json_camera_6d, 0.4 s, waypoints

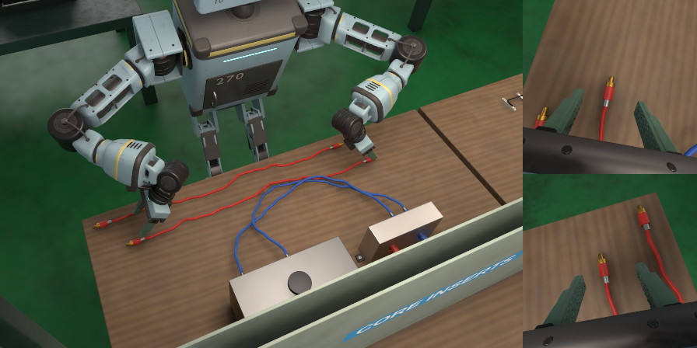R -353 139 1257, -57 64 52, -37 -76 54, 67. L 355 -87 1452, 48 31 82, 41 75 -53, 67. Base. Camera 2015, 3 -59 -81
{"right": {"position": [-0.353, 0.139, 1.257], "rotation": [-0.736, -0.114, -0.668, -0.368, -0.761, 0.535], "gripper": 0.067}, "left": {"position": [0.355, -0.087, 1.452], "rotation": [0.776, -0.588, -0.229, 0.410, 0.746, -0.525], "gripper": 0.067}, "base": [0.000, 0.000, 0.000]}

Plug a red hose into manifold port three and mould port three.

{"right": {"position": [-0.364, 0.174, 1.276], "rotation": [-0.727, -0.093, -0.681, -0.392, -0.758, 0.522], "gripper": 0.032}, "left": {"position": [0.369, -0.071, 1.484], "rotation": [0.779, -0.583, -0.233, 0.402, 0.748, -0.528], "gripper": 0.031}, "base": [0.000, 0.000, 0.000]}
